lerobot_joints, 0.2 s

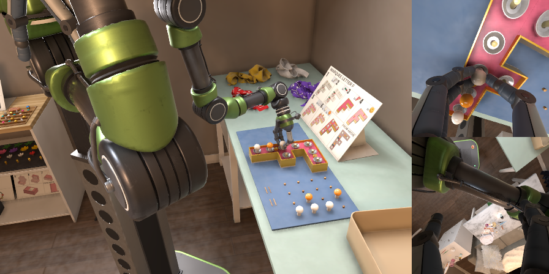R joints 29 79 128 20 115 -14, 235 -341 1600, 0 0 -100, 100 0 0, 126, tips 0 -75 146, 12 74 147, -12 74 147. L joints 62 5 81 38 -94 80, 325 543 877, -2 1 -100, 79 -62 -2, 14, tips 0 15 143, 12 -16 146, -12 -16 146. Torso joints 791. Base. Camera 624 -626 1736, -42 71 -56, 89 45 -9
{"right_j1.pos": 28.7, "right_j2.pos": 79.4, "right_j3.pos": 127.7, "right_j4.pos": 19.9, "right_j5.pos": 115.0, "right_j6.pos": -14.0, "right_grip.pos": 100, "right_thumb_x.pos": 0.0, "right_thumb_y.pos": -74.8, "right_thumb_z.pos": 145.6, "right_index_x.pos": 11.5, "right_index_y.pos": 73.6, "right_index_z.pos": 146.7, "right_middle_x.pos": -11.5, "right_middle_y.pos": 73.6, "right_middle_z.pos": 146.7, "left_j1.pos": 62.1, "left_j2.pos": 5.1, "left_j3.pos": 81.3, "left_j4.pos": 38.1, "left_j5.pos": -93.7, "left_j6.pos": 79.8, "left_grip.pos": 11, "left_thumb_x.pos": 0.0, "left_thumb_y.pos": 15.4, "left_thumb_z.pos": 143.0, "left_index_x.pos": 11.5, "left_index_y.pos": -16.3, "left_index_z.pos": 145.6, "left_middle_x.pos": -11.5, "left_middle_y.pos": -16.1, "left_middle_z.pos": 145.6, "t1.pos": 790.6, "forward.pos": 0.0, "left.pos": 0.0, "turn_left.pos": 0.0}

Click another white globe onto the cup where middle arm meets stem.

{"right_j1.pos": 28.9, "right_j2.pos": 79.4, "right_j3.pos": 127.8, "right_j4.pos": 20.1, "right_j5.pos": 115.0, "right_j6.pos": -14.2, "right_grip.pos": 100, "right_thumb_x.pos": 0.0, "right_thumb_y.pos": -74.8, "right_thumb_z.pos": 145.6, "right_index_x.pos": 11.5, "right_index_y.pos": 73.6, "right_index_z.pos": 146.8, "right_middle_x.pos": -11.5, "right_middle_y.pos": 73.6, "right_middle_z.pos": 146.8, "left_j1.pos": 62.3, "left_j2.pos": 5.0, "left_j3.pos": 81.9, "left_j4.pos": 38.3, "left_j5.pos": -94.1, "left_j6.pos": 79.8, "left_grip.pos": 0, "left_thumb_x.pos": 0.0, "left_thumb_y.pos": -9.5, "left_thumb_z.pos": 130.2, "left_index_x.pos": 11.5, "left_index_y.pos": 5.8, "left_index_z.pos": 135.7, "left_middle_x.pos": -11.5, "left_middle_y.pos": 5.5, "left_middle_z.pos": 136.4, "t1.pos": 791.1, "forward.pos": -0.1, "left.pos": 0.0, "turn_left.pos": 0.0}
